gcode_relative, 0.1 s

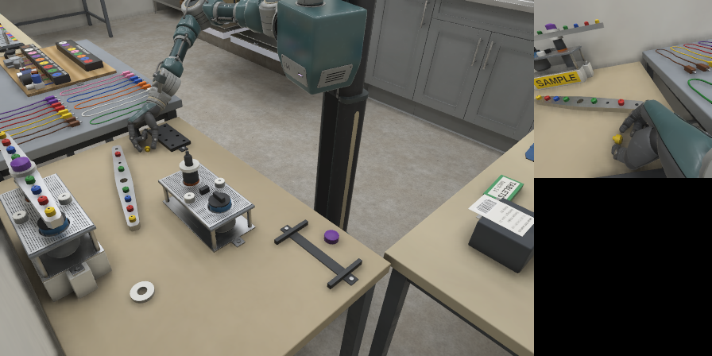R 530 -135 814, 8 70 -71, 99 -14 -2, 13, tips 15 27 124, 15 67 125, 6 44 74, -10 40 66, -21 39 59. Base. Camera 666 937 1458, -36 -71 -60, -89 46 -1

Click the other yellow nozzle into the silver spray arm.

G91 G1 X-0.8 Y0.0 Z-0.6 A0.0 B0.0 C0.0 S12.8
